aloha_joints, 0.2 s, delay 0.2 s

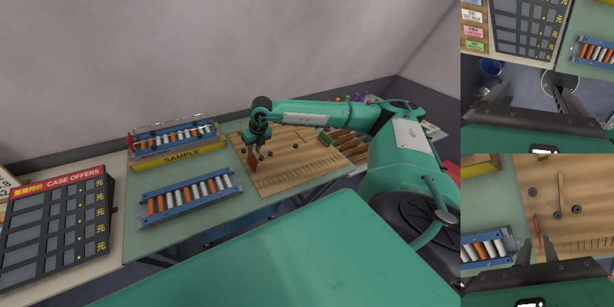R joints 76 61 -85 118 -99 87 58, 496 -290 966, 0 0 -100, -1 -100 0, 26. L joints 19 104 -1 132 112 -95 41, 352 413 1173, 0 0 -100, 0 -100 0, 110. Torso joints 689. Base. Head -22 50. Camera 125 -28 1476, 60 -24 -77, -37 -93 0
[0.335, 1.809, -0.016, 2.308, 1.957, -1.652, 0.712, 1.00, 1.321, 1.063, -1.477, 2.057, -1.735, 1.516, 1.008, 0.24, 0.689, 0.000, 0.000, 0.000, -0.384, 0.871]

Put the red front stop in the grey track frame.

[0.337, 1.808, -0.018, 2.308, 1.957, -1.653, 0.712, 1.00, 1.268, 1.052, -1.501, 2.035, -1.791, 1.463, 1.004, 0.24, 0.689, 0.000, 0.000, 0.000, -0.383, 0.871]
